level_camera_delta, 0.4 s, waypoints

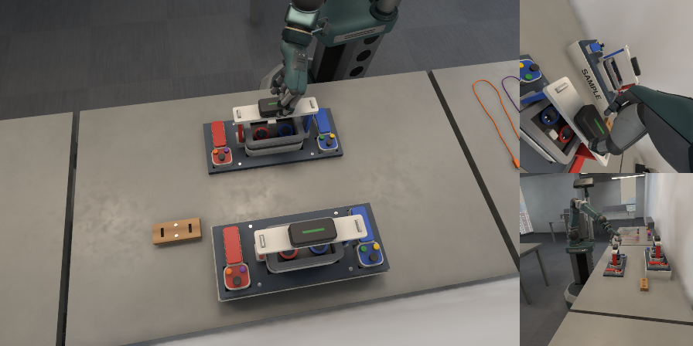R 61 624 448, -40 91 -9, 18 -2 -98, 34, tips 15 12 124, 15 79 126, 6 43 70. Base. Camera 826, 3 92 39, 100 -3 0

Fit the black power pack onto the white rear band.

R500495500500500500497t500503500i500499500m500500504 B500500500
